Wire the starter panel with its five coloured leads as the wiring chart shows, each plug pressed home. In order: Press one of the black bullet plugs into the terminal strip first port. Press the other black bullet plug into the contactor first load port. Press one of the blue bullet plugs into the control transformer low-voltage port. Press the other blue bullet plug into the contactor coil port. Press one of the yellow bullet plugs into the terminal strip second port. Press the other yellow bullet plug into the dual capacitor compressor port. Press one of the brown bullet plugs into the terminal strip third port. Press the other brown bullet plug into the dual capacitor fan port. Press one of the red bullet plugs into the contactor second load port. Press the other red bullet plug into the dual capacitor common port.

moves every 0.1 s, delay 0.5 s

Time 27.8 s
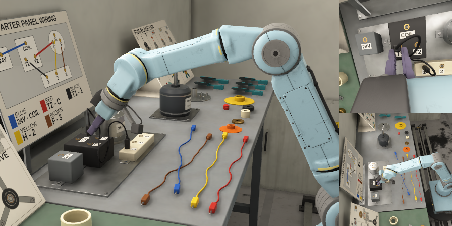C516 R448597525443581514524500597012e554539496

R500507500
R500509500500500498500
R500509500
R500511500499500498500
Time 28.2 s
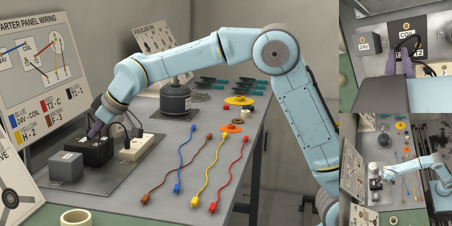C516 R447599525442581514524500597012e553539496

R500512500
R500514500499500497500
hold
R500507500499500498500
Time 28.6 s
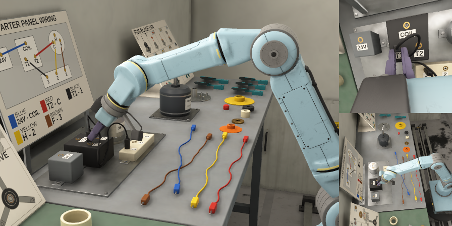C516 R447600525443581515524499597012e553539496

R500505500499500499500
R500502500
R500499500500500500500
R500498500
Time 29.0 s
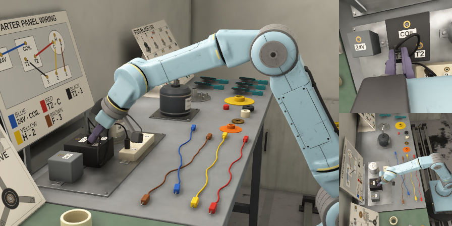C516 R447602525443581515523499597012e553539496

hold
hold
R500498500500500501510
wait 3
R501498500
R502493500
